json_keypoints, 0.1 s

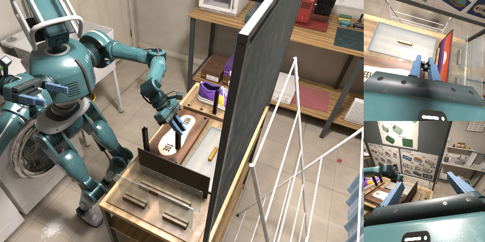R 331 -297 493, 96 27 -8, 28 -90 34, 110. L 623 -15 230, 63 0 -77, 0 -100 0, 18. Base. Camera 961 -726 1028, -31 66 -69, 89 45 2
{"right": {"points": [216.2, -329.0, 502.7, 313.4, -238.7, 470.5, 349.5, -355.6, 514.6]}, "left": {"points": [546.4, -14.5, 323.2, 622.6, -33.5, 230.4, 622.5, 4.2, 230.4]}, "base": [0.0, 0.0, 0.000]}

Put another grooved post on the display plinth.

{"right": {"points": [216.0, -328.9, 502.8, 313.1, -238.5, 470.7, 349.3, -355.3, 514.8]}, "left": {"points": [548.1, -36.6, 316.8, 624.5, -47.8, 224.4, 624.6, -26.4, 224.3]}, "base": [0.0, 0.1, 0.000]}
